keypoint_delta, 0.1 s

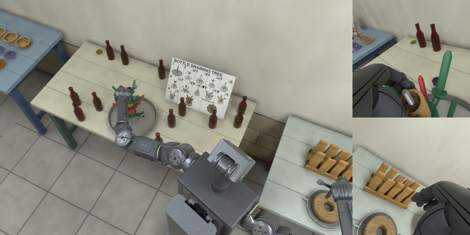R 650 1291 466, 0 100 0, 69 0 72, 81, tips 13 -10 103, 18 89 104, 3 90 105, -11 90 102, -24 88 86. L -309 1476 1118, 27 93 24, 66 0 -75, 30, tips 13 -17 104, 20 -59 105, 6 -61 105, -9 -36 47, -18 -35 43. Base. Camera 1727, -1 84 54, 100 1 0

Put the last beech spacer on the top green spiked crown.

R500500500 L500499500491501509508501490t500501500r500501500l500500500 B500500500
